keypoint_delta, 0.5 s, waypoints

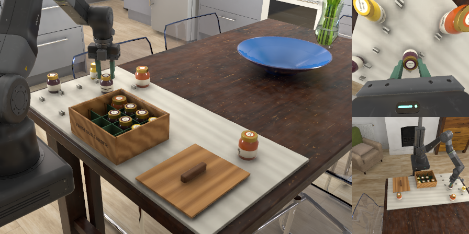R -253 609 1370, 0 100 0, 100 0 -9, 39. Base. Camera 697, 1 50 87, 100 -2 0

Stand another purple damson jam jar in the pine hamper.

R503413455539500496462500503 B500500500
